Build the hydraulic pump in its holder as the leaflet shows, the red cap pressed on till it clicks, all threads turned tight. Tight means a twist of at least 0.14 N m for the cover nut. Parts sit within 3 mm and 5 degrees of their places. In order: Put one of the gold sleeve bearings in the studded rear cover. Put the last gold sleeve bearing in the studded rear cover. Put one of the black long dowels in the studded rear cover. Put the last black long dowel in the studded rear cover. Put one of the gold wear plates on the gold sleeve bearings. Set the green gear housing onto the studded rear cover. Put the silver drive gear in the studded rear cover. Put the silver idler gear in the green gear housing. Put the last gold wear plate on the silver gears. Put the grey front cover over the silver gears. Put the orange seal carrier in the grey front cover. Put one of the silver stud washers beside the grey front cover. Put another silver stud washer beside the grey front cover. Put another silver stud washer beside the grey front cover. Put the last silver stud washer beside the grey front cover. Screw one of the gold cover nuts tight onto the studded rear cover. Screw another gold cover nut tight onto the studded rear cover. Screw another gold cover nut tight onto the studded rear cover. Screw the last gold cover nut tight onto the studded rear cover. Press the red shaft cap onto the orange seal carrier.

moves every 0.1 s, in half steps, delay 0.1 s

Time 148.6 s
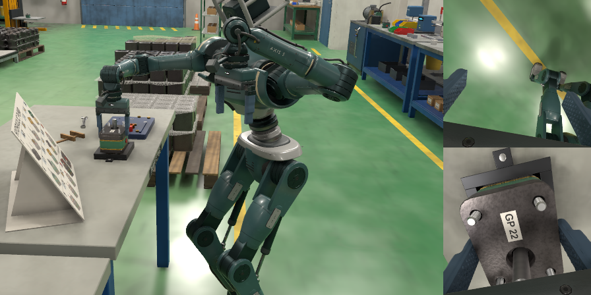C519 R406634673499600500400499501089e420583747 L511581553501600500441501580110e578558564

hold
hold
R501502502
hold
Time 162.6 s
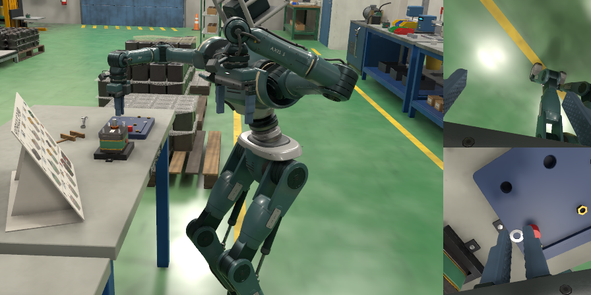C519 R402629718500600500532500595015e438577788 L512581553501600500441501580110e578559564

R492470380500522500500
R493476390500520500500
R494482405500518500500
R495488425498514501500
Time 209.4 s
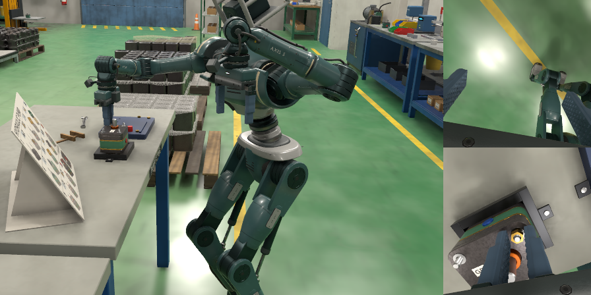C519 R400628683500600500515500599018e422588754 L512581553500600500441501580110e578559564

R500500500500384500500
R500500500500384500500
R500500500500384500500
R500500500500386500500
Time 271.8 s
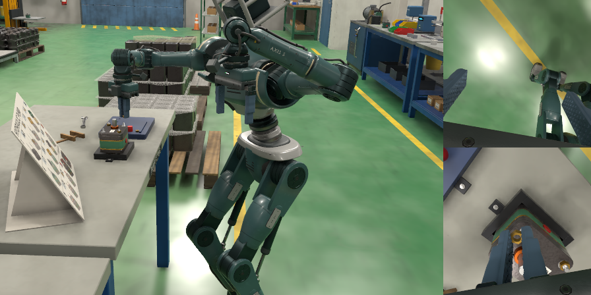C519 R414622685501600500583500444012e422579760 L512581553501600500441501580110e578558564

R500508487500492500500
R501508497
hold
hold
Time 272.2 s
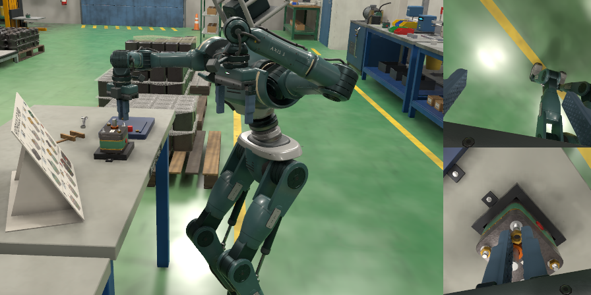C519 R414623683500600500586500449012e421580757 L512581553500600500441501580110e578558564

hold
R500502500
R500506500
R500510500
R498514501
R498516501
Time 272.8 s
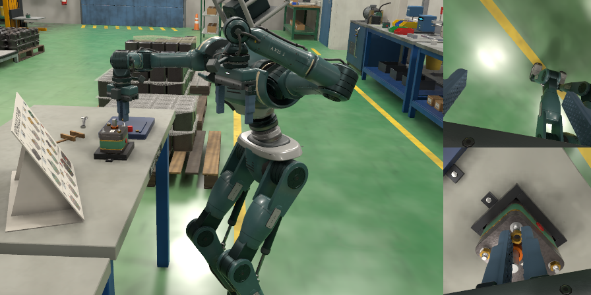C519 R414624683500600500586500449012e421580757 L512581553500600500441501580110e578558564

R501516502
R500514500
R500510500
hold
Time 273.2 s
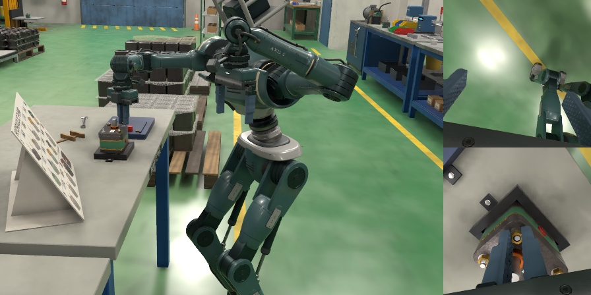C519 R414628683500600500586500449012e422582757 L512581553500600500441501580110e578558564

hold
R500502500500548500500
R500502500500596500500
R500502500500612500500
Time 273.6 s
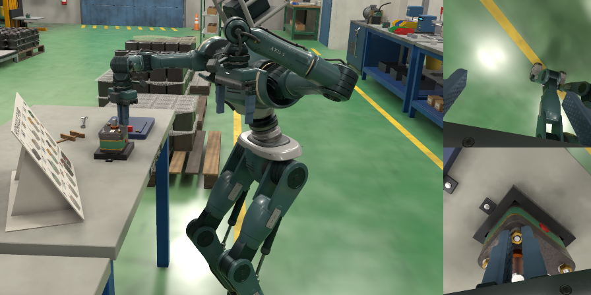C519 R414628683500600500571500430012e422582757 L512581553500600500441501580110e578558564

R500502500500614500500
R500502500500612500500
R500502500501612502500
R500502500501612502500
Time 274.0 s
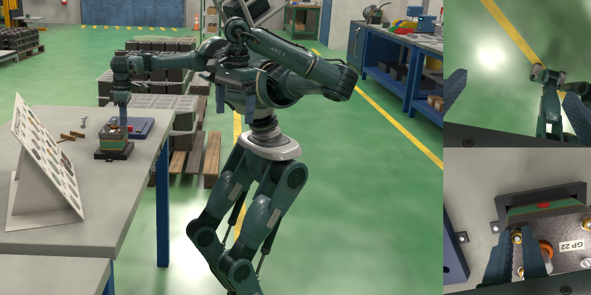C519 R414628683500600500493500400012e422583757 L512581553500600500441501580110e578558564

R500502500500612500500
R500502500500614500500
R500502500500614500500e500498500
R500502500500614500500
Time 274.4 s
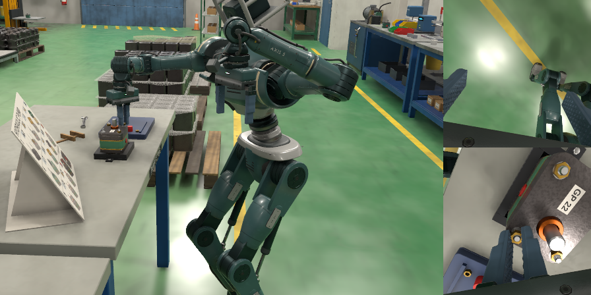C519 R414628683500600500420500440012e422584757 L512581553500600500441501580110e578558564

R500502500500612500500
R500502500500612500500
R500502500500614500500
R500502500500614500500
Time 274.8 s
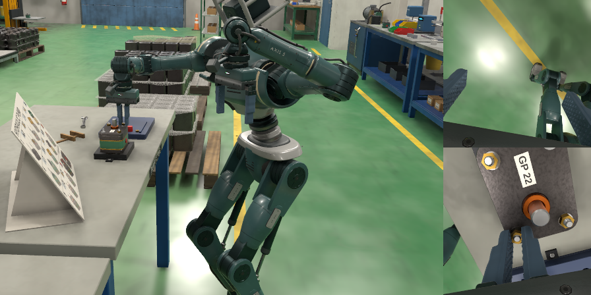C519 R414628683500600500402500521012e422585757 L512581553500600500441501580110e578558564

R500502500500614500500
R500502500500614500500
R500502500500612500500
R500502500500612500500
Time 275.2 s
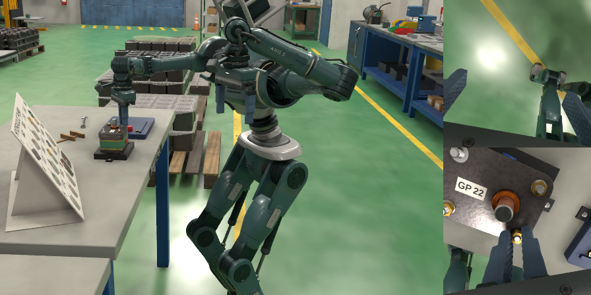C519 R414628683500600500453500588012e422586757 L512581553500600500441501580110e578558564

R500502500500612500500
R500502500500614500500
R500502500500612500500
R500502500500614500500e499500498
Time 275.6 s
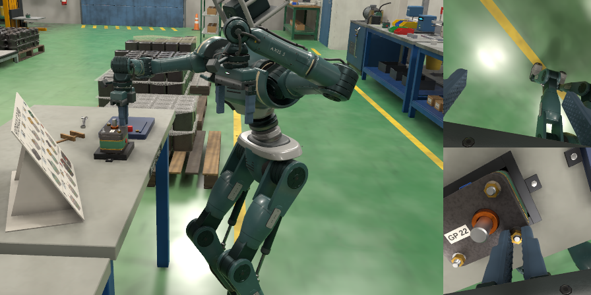C519 R414628683500600500535500594012e422588756 L512581553500600500441501580110e578558564

R500502500500614500500
R500502500500614500500
R500502500500608500500
R500502500500566500500
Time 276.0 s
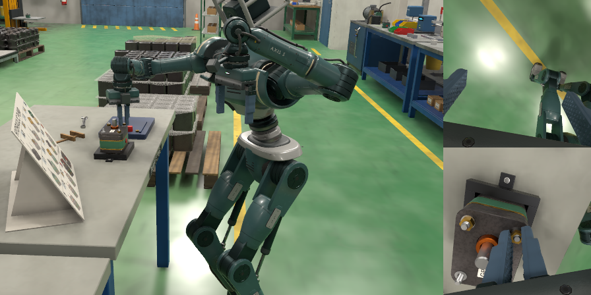C519 R414628683500600500594500535012e422588756 L512581553500600500441501580110e578559564

R500502500500522500500
hold
hold
R500502500500500500510
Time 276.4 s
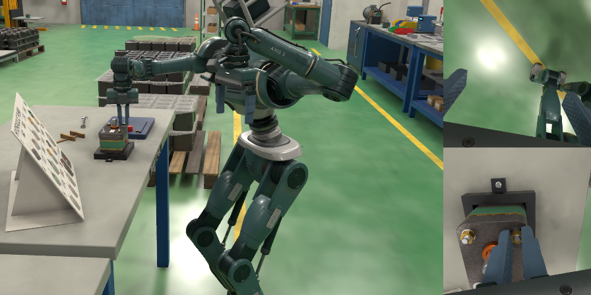C519 R414628683500600500599500516012e422589756 L512581553500600500441501580110e578559564

R500502500500500500506
hold
hold
R500498500500490500500
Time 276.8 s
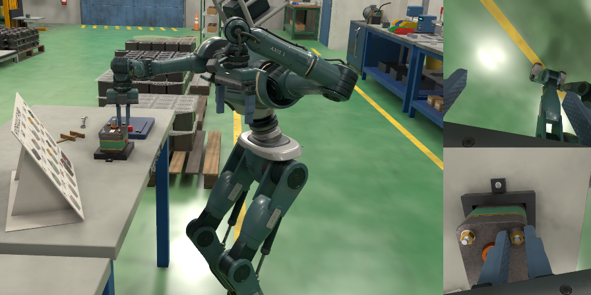C519 R414628683500600500599500516018e422589756 L512581553501600500441501580110e578559564

R500498500500450500500
R500500500500408500500
R500500500500390500500
R500500500500386500500
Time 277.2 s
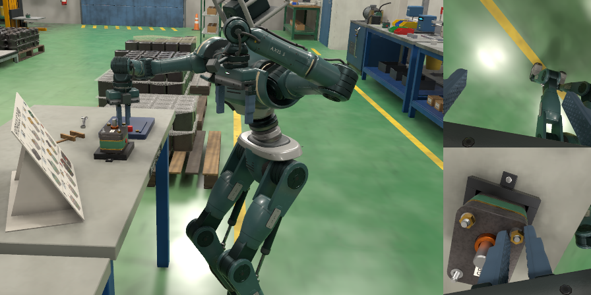C519 R414628683500600500581500559018e422589756 L512581553500600500441501580110e578559564

R498500501500384500500
R498498501500384500500
R500498500500386500500
R500500500500386500500
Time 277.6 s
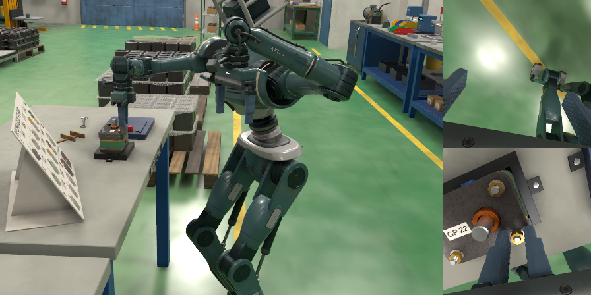C519 R414628683500600500507500600018e422587756 L512581553501600500441501580110e578559564

R500500500500384500500e499488503
R500500500500384500500
R500500500500386500500
R500500500500386500500
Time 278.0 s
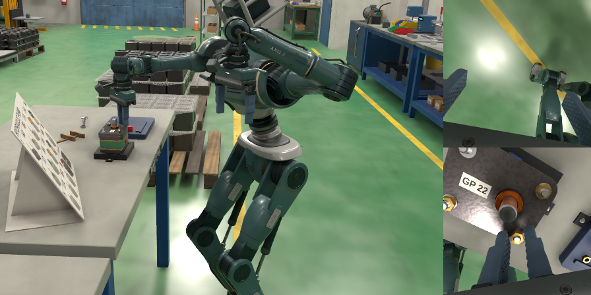C519 R414628683500600500428500569018e422585757 L512581553500600500441501580110e578558564

R500500500500384500500
R500500500500384500500
R500500500500384500500
R500500500500386500500
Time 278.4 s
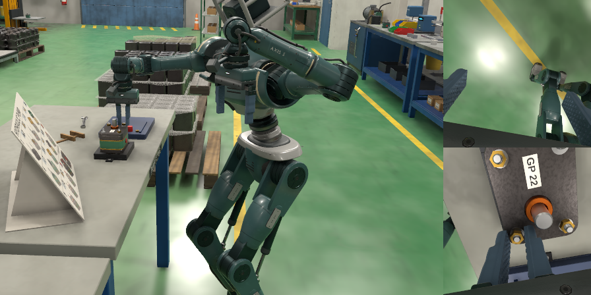C519 R414628683500600500401500490018e422585757 L512581553501600500441501580110e578558564

R500500500500384500500
R500498500500386500500
R500498500500386500500
R500500500499386498500e499490503
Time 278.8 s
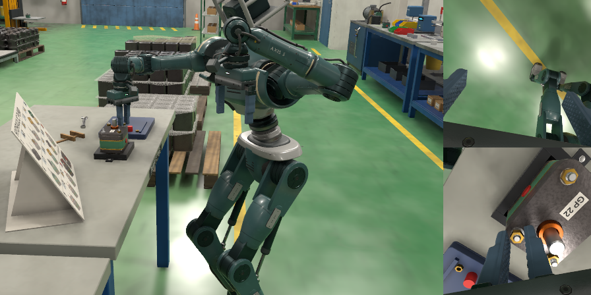C519 R414628683499600500444499417018e422584757 L512581553500600500441501580110e578558564

R500500500499386498500
R500500500500384500500
R500500500501384502500
R500500500500394500500
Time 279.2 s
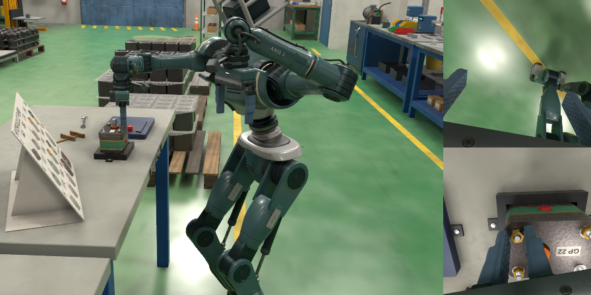C519 R414628683500600499527499404018e422583758 L512581553501600500441501580110e578559564

R500500500500432500500
hold
hold
R500500500502500499500
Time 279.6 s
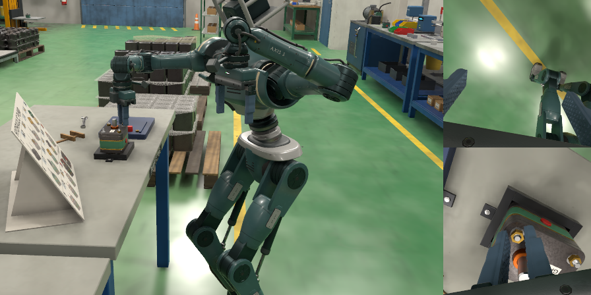C519 R414628683500600499563500423018e422582758 L512581553500600500441501580110e578559564

hold
R500500500500500500500
R500500500500500500482
hold
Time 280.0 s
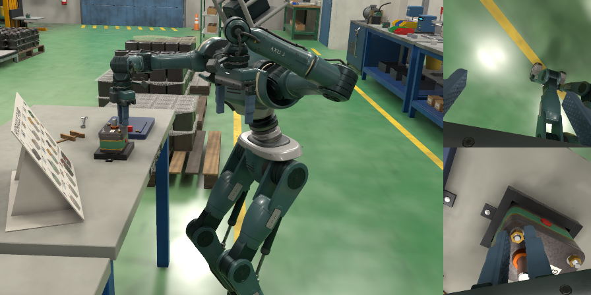C519 R414628683500600500564500423018e422582757 L512581553500600500441501580110e578559564

hold
hold
R500500500500508500500
R500500500500550500500
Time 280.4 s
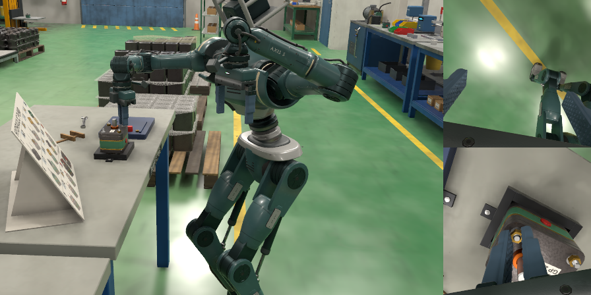C519 R414628683500600500563500422012e422582757 L512581553500600500441501580110e578559564

R500500500500592500500
R500500500500610500500
R500500500500614500500
R500500500501614502500e500498500
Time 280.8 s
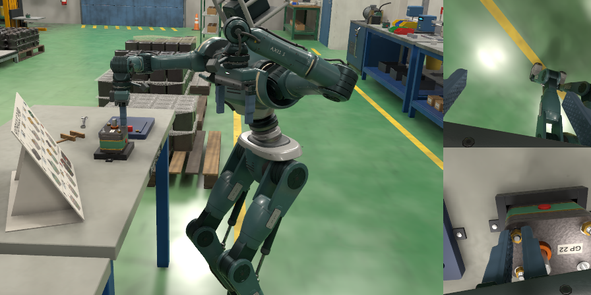C519 R414628683501600500500500400012e422583757 L512581553500600500441501580110e578559564

R500500500501616502500
R500500500500616500500
R500500500500614500500
R500500500500614500500
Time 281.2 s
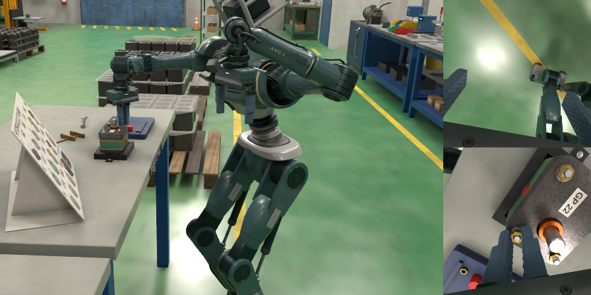C519 R414628683500600500424500435012e422584757 L512581553500600500441501580110e578558564

R500500500500616500500
R500500500501616502500
R500500500501614502500
R499500498500614500500
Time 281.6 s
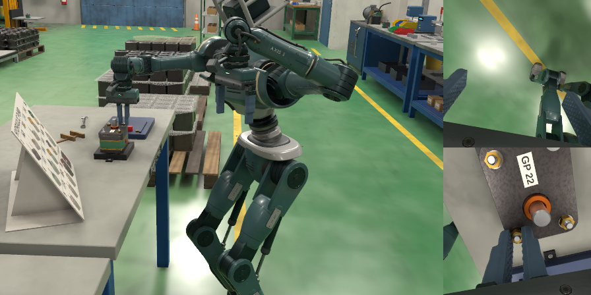C519 R414628683500600500402500518012e422585757 L512581553501600500441501580110e578558564

R500500500500614500500
R500500500501614502500e499498498
R498500501501614502500
R498500501500614500500
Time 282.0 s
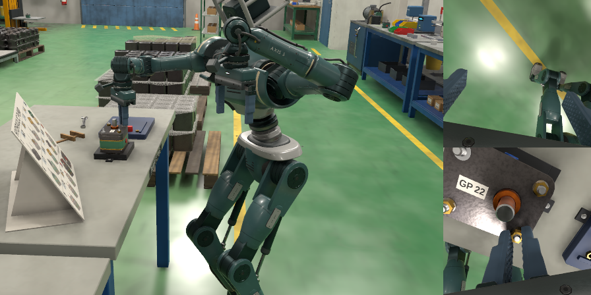C519 R414628683500600500449500586012e422586757 L512581553501600500441501580110e578558564

R498500501500616500500
R498500501501616502500
R498500501500616500500
R498500501500614500500
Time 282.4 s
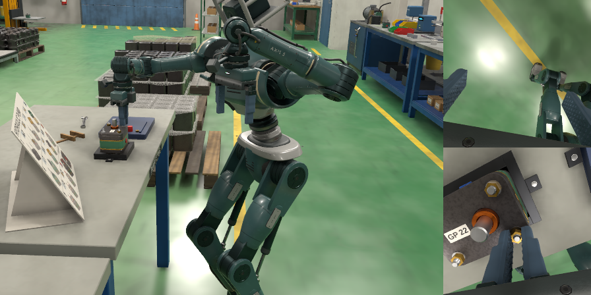C519 R414628683500600500534500594012e422587756 L512581553500600500441501580110e578558564

R498500501501616502500
R498500501500616500500
R498500501500606500500
R498500501502568499500
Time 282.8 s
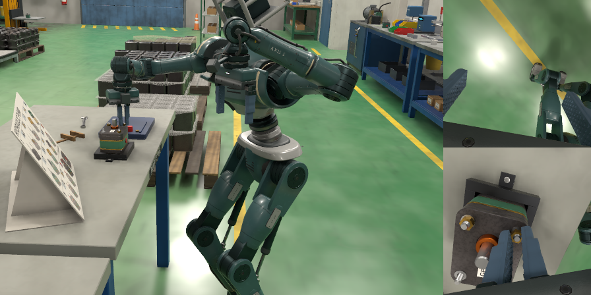C519 R414628683500600500593500536012e423589756 L512581553500600500441501580110e578558564

R500500500502524499500
hold
hold
R498500501500500500510
R498500501500500500506
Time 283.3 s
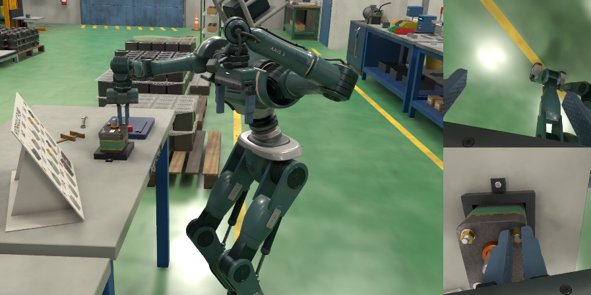C519 R414628683501600500599499516012e423589756 L512581553500600500441501580110e578558564

R500500500
hold
R502500499500490500500
R500500500500450500500
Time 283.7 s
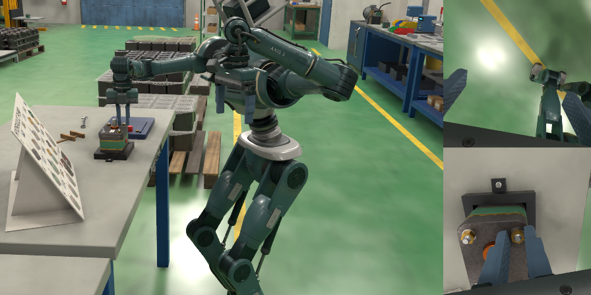C519 R414628683500600500599500516018e423589756 L512581553500600500441501580110e578558564

R500500500500410500500
R500500500500390500500e498488501
R500500500500384500500
R500500500500386500500
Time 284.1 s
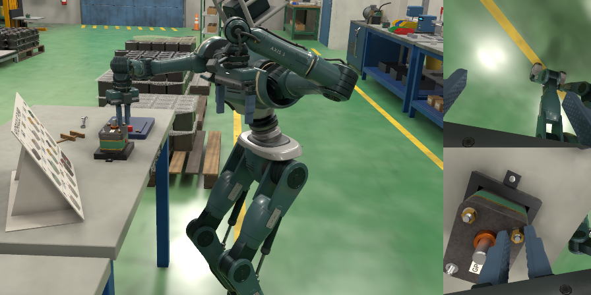C519 R414628683500600500574500567018e422588756 L512581553501600500441501580110e578558564

R500500500500384500500
R500500500500384500500
R500500500500384500500
R500500500500386500500
